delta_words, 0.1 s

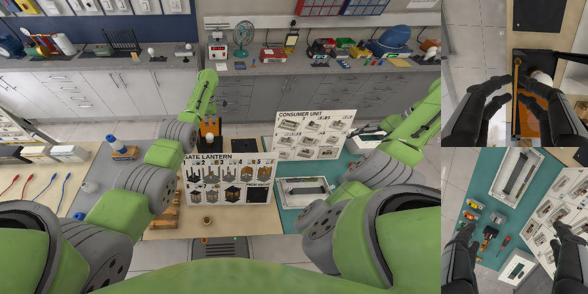R 586 478 321, 0 100 0, -55 0 84, 126, tips 18 -74 147, 18 74 147, -18 74 147, -18 -74 147. L -57 608 575, 0 100 0, 6 0 -100, 8, tips 18 12 146, 18 -12 146, -18 -12 146, -18 12 146. Base. Head -2 56. Camera 795, 0 83 55, 100 0 0

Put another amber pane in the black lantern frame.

R right 0 tipaway 0i500500500m500500500r500500500 L up 1 open 12t500505500i500494500m500494500r500507500 B500500500
